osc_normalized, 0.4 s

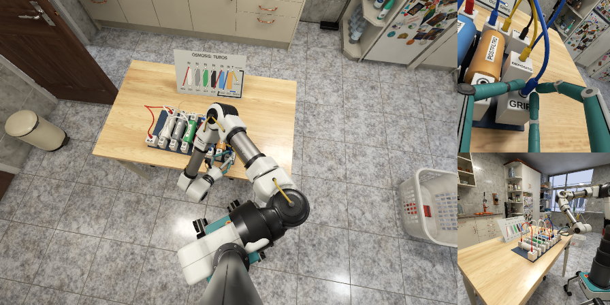R 390 -209 86, 46 -79 -40, -85 -53 7, 13, tips 0 -21 199, 8 5 197, -6 4 197. Base. Camera 46 -28 1121, 32 -16 -93, -44 -90 0

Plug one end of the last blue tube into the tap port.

[0.028, 0.006, 0.093, 0.167, 0.096, 0.000, 0.82, 0.000, -0.008, 0.002, 0.010, 0.004, 0.000, -0.011, 0.004, 0.000, 0.000, 0.000, 0.000]
